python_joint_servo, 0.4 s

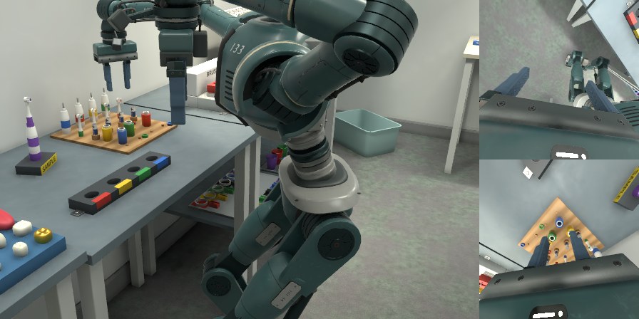R joints 113 62 -104 106 -78 93 -74, 433 -303 991, 0 0 -100, 89 45 -1, 41. L joints 31 122 4 126 136 -102 33, 233 345 1138, 0 0 -100, 0 -100 0, 110. Torso joints 345. Base. Camera 199 1117 1381, -7 -91 -40, -100 8 1
right.servo_j([1.973, 1.080, -1.820, 1.851, -1.362, 1.629, -1.285])
right.gripper.move(0.041)
left.servo_j([0.547, 2.128, 0.078, 2.197, 2.371, -1.773, 0.573])
left.gripper.move(0.110)
torso.move(0.345)
base.move(0.000, 0.000, 0.000)

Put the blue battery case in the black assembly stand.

right.servo_j([1.837, 1.111, -1.935, 1.852, -1.491, 1.419, -1.149])
left.servo_j([0.545, 2.130, 0.082, 2.193, 2.374, -1.776, 0.571])
torso.move(0.343)
